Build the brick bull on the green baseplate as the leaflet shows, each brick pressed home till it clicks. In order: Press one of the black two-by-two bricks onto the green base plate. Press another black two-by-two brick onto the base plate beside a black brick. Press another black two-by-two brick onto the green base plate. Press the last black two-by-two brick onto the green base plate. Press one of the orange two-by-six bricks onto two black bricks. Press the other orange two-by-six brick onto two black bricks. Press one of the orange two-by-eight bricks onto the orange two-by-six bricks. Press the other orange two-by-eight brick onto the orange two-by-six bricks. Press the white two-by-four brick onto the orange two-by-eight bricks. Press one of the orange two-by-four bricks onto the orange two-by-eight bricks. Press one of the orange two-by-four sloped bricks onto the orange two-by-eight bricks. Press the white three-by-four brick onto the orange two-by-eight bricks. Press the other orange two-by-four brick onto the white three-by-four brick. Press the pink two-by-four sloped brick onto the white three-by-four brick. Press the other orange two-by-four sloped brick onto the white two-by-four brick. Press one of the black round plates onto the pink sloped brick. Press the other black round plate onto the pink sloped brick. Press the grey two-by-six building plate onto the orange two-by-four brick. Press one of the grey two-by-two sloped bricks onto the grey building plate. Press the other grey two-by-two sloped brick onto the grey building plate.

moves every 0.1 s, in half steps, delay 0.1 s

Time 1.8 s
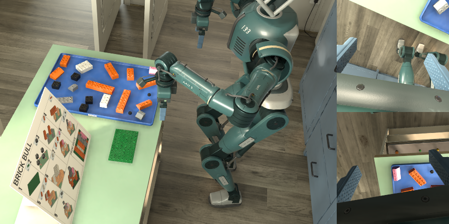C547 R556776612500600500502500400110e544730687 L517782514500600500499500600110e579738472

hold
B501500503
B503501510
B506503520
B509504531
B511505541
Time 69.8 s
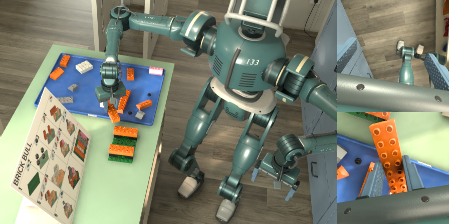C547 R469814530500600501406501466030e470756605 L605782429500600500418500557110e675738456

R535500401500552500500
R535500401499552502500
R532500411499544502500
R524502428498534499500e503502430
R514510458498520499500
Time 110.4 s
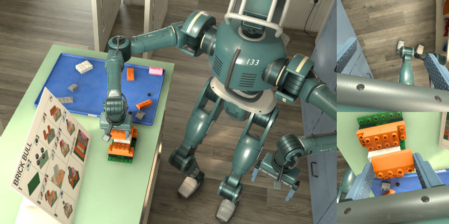C547 R479806493502597523400500509062e475754556 L605782429500600500418500557110e675738456

R508516489498504499500
R499514502
hold
hold
hold
R500514500501500498500
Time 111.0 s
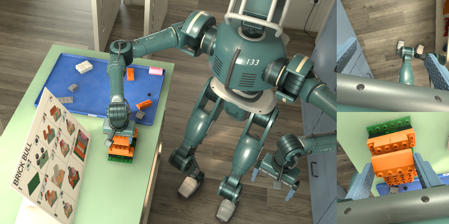C547 R481808492503597522401501511062e476755555 L605782429500600500418500557110e675738456

R500528500
R500530500501498498500
R500520500
R500512503
R499506504
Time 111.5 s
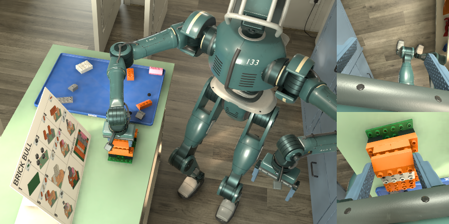C547 R481813492504597523401502510062e476757554 L605782429500600500418500557110e675738456

R499504504
R499504502
R500506500
R500510500
R500514500
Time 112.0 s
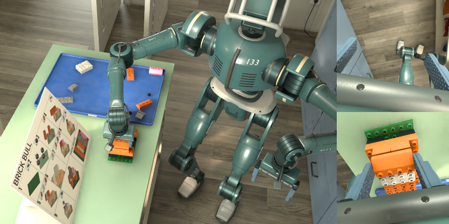C547 R481814492504597523401502510062e476758555 L605782429500600500418500557110e675738456

R502522501
R500528503
R500532503
R500530503
hold
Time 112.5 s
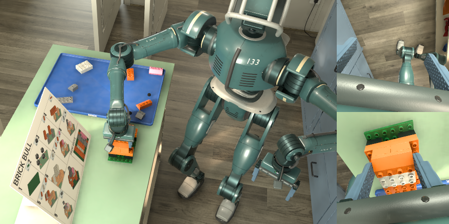C547 R481815492504597523401502510062e476758555 L605782430499600500418500557110e675738456

hold
R502514501
R500502500500500500510
R500500500500500500508
hold
hold
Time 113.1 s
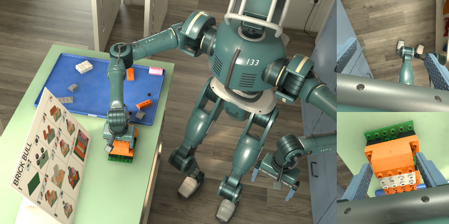C547 R481815492504597523401502510070e476759555 L605782429500600500418500557110e675738456

R500494500
R500478500
R498460506
R484466538498496499500
R469482574497490500505
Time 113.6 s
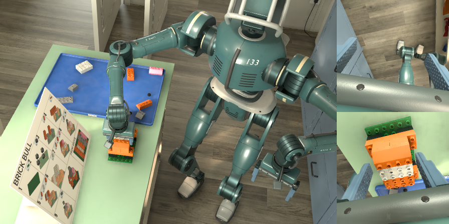C547 R479809495504597522400502509070e474756558 L605782429500600500418500557110e675738456

R458496596496484499500
R456500602496480499500
R456500605496480499500
R456500605496480499500
R456500605496480499500
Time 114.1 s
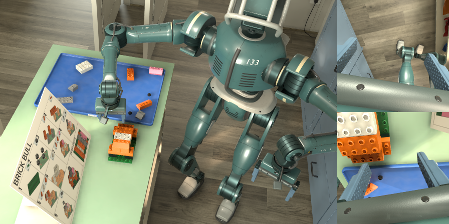C547 R468809522500598518400502492075e468755587 L605782429500600500418500557110e675738456

R456500605496480499500
R456500602496480499500
R456500602496480499500
R456502602496480499500
R456500605496480499500
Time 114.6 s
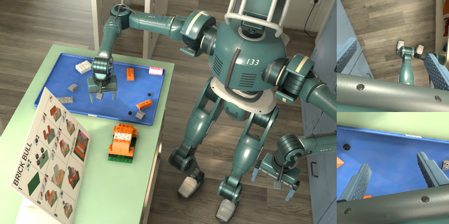C547 R456809549498599513404501474075e473752616 L605782429500600500418500557110e675738456

R456500605496480499500
R457500603495480496500
R456500605495480496500
R456502605496480499500e545490567
R459504604496480499500e545496557
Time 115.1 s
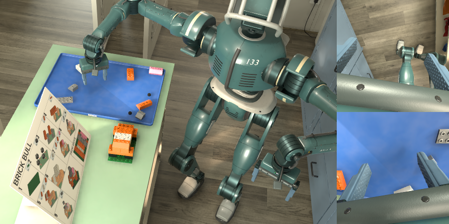C547 R445809574497600508409501458075e482748633 L605782429500600500418500557110e675738456

R457506603495480496500
R457510603495480496500
R457518603497478498500
R460526600497478498500
R463536592495480496500
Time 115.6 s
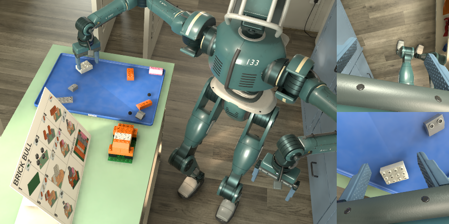C547 R432813603499600502420500440075e493746646 L605782429500600500418500557110e675738456

R471550571497484498500
R482556547498486499500e497508498
R493546520e495510496
R498530506
R500514500
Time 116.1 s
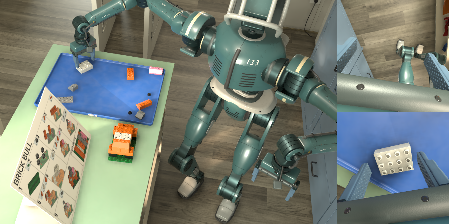C547 R428824614500600500426500433075e493747646 L605782429500600500418500557110e675738456

hold
hold
R500506497
R500516497
R501522498
R500524500
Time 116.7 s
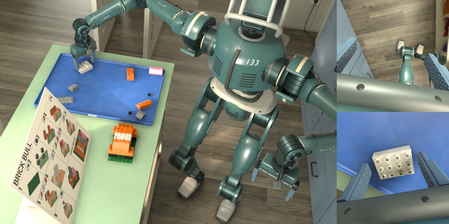C547 R428827614500600500426500433075e492747644 L605782429500600500418500557110e675738456

R500518500
R498512499
hold
hold
R500500500500500500460
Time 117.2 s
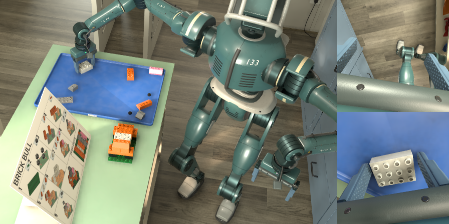C547 R428831614500600500426500433075e491748644 L605782429500600500418500557110e675738456

R500500500500500500460
R500500500500500500460
R500500500500500500460
R500500500500500500490
R500500500500500500490
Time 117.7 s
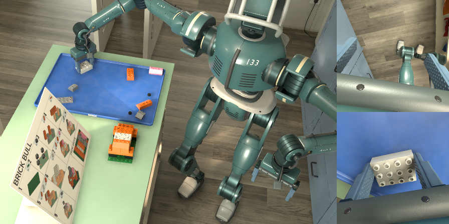C547 R428831614500600500426500433062e491748644 L605782429500600500418500557110e675738456

R500500500500500500490
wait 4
R500470500
R502440497
R513420477500506500500
R526418452500512500500
R539432429500520500500e507504508
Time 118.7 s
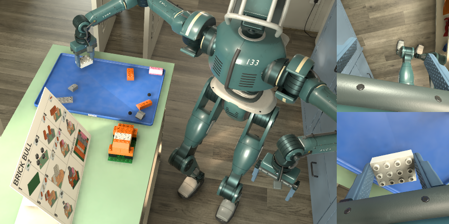C547 R430818611500600500424500435062e493746646 L605782429500600500418500557110e675738456

R549452412500524500500
R552470401500524500500
R553482400498524499500
R556486397498524499500
R557490398500526500500
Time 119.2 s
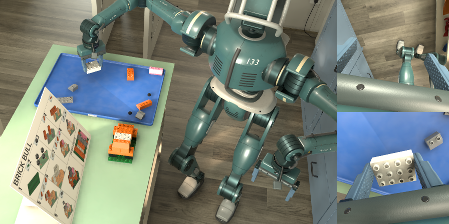C547 R444807584500600500411500454062e491747643 L605782429500600500418500557110e675738456

R557494398500526500500
R556496399498524499500
R556498399498524499500
R554500398500526500500
R556500397500526500500
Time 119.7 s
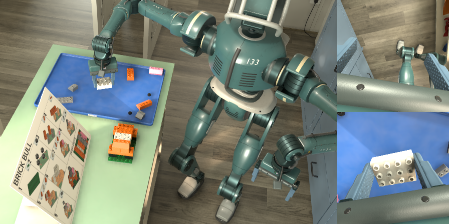C547 R460806558500600501403501476062e480749630 L605782429500600500418500557110e675738456

R557500398498524499500
R557500398498524499500
R556502399500526500500
R556502397500526500500e469506399
R555500401499524502500e478504400
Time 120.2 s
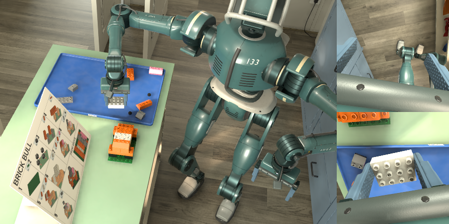C547 R475807531501600501400501498062e470752605 L605782429500600500418500557110e675738456

R548498413499522502500
R540502430500516500500
R523510460498510499500
R507516488
R499514502
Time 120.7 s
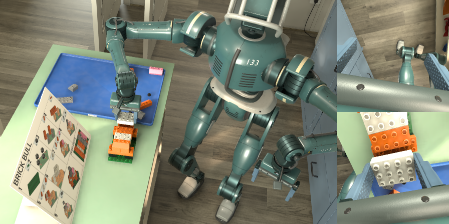C547 R484808516501600501401501510062e468754590 L605782429500600500418500557110e675738456

R499506502
hold
hold
R499502502500498500500
R498508503501498498500
R498514503
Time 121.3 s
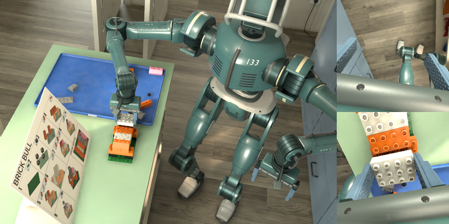C547 R483809516501600500400501510062e468755590 L605782429500600500418500557110e675738456

R499518502
R500520500
R500518500
R500512497
R499506494
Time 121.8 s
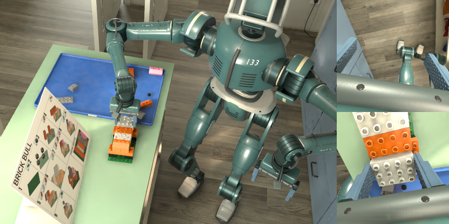C547 R483814517502600501400502510062e468756590 L605782429500600500418500557110e675738456

R499504494
R498504499
R500506500
R500510500
R502514501
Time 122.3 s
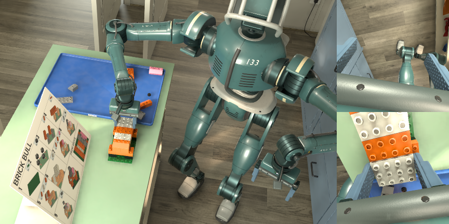C547 R483815516502600501400502510062e468757589 L605782429500600500418500557110e675738456

R502522501
R502528501
R502532501
R502530501
hold
hold
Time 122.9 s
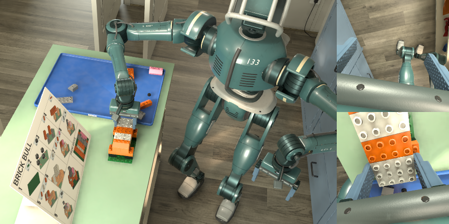C547 R483816516501600500400501510062e468757589 L605782430499600500418500557110e675738456

R500514500
R500502500500500500510
R500500500500500500508
hold
hold
R500494500
